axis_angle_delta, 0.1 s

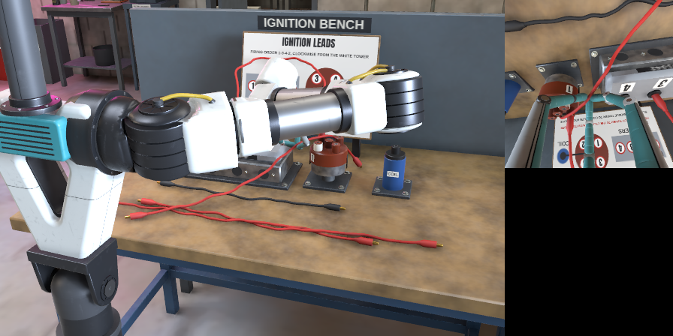R 661 -231 126, 59 2 -81, 47 81 36, 3, tips 0 -10 198, 5 5 197, -5 4 197. Base. Camera -615 -610 699, 84 34 -43, 36 -93 -4

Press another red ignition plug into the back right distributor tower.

position: -1.1 0.5 4.6; rotation: 0.30 0.69 -0.66 0.8; gripper: 0.0; thumb: 0.0 0.7 -0.2; index: -0.7 -0.6 -0.4; middle: 0.9 -0.6 -0.4
base: 0.0 0.0 0.0
